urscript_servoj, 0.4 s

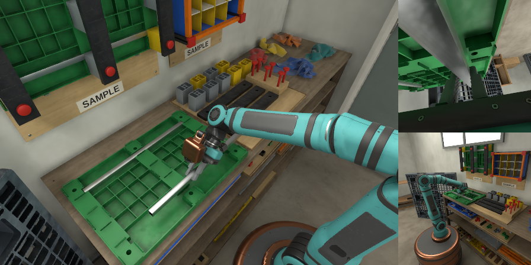R joints -3 -11 127 48 75 -111, 484 180 78, -8 71 -70, -99 -11 0, 20. Camera 88 510 788, 53 -48 -70, -67 -74 1
servoj([-0.0476, -0.2003, 2.2184, 0.8357, 1.3088, -1.9403])
rq_move(210)

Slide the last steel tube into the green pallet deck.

servoj([-0.2463, -0.1820, 2.2443, 0.8999, 1.1444, -1.8579])
rq_move(233)
